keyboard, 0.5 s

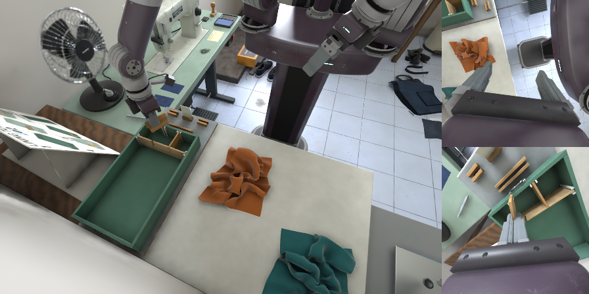R -238 535 449, -1 100 0, 62 0 -79, 4. L 233 337 463, -28 94 21, 72 7 69, 94. Base. Camera 657, -3 84 54, 100 4 0

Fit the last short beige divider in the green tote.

R> a3 f1 s14 q25
